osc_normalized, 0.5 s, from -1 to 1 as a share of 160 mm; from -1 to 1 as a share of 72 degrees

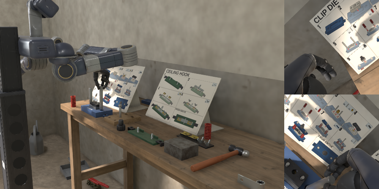R 382 20 168, 0 0 -100, 98 17 0, 10, tips 15 32 124, 24 56 125, 5 58 125, -10 43 56, -22 42 51. L 402 420 201, 0 0 -100, -100 0 0, 36, tips 15 -21 124, 24 -72 125, 7 -72 125, -10 -41 66, -21 -39 60. Base. Camera -437 -1570 526, 56 80 -22, 82 -57 0

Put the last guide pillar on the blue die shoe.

[0.017, 0.018, -0.022, -0.005, -0.005, 0.000, 1.00, 0.000, 0.000, 0.000, 0.000, 0.000, 0.000, 0.000, 0.000, 0.000, 0.000, 0.000, 0.000, 0.000, 0.000, 0.000, 0.000, 0.000, 0.000, 0.000, 0.000, 0.000, 0.25, 0.000, 0.000, 0.000, 0.000, 0.000, 0.000, 0.000, 0.000, 0.000, 0.000, 0.000, 0.000, 0.000, 0.000, 0.000, 0.000, 0.000, 0.000]
